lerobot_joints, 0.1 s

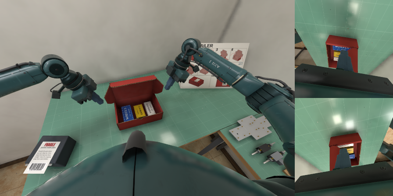R joints 65 36 -58 86 -94 94 -61, 505 -144 170, -8 34 -94, -96 -27 -2, 0. L joints 78 58 -82 112 92 -72 150, 437 185 170, 7 -33 -94, 99 14 3, 0. Torso joints 424. Base. Head -5 49. Camera 107 -6 549, 66 -5 -75, -8 -100 0
{"right_j1.pos": 65.0, "right_j2.pos": 35.8, "right_j3.pos": -58.1, "right_j4.pos": 86.2, "right_j5.pos": -94.1, "right_j6.pos": 93.8, "right_j7.pos": -61.2, "right_grip.pos": 0, "left_j1.pos": 78.4, "left_j2.pos": 58.4, "left_j3.pos": -82.1, "left_j4.pos": 112.1, "left_j5.pos": 92.2, "left_j6.pos": -72.2, "left_j7.pos": 149.8, "left_grip.pos": 0, "t1.pos": 424.2, "forward.pos": 0.0, "left.pos": 0.0, "turn_left.pos": 0.0, "pan.pos": -4.7, "tilt.pos": 48.7}

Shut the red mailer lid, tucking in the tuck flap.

{"right_j1.pos": 65.8, "right_j2.pos": 34.6, "right_j3.pos": -58.5, "right_j4.pos": 84.8, "right_j5.pos": -94.4, "right_j6.pos": 94.2, "right_j7.pos": -64.4, "right_grip.pos": 36, "left_j1.pos": 78.7, "left_j2.pos": 57.5, "left_j3.pos": -82.0, "left_j4.pos": 111.0, "left_j5.pos": 92.4, "left_j6.pos": -72.8, "left_j7.pos": 146.4, "left_grip.pos": 36, "t1.pos": 424.2, "forward.pos": 0.1, "left.pos": 0.0, "turn_left.pos": 0.0, "pan.pos": -4.6, "tilt.pos": 48.7}
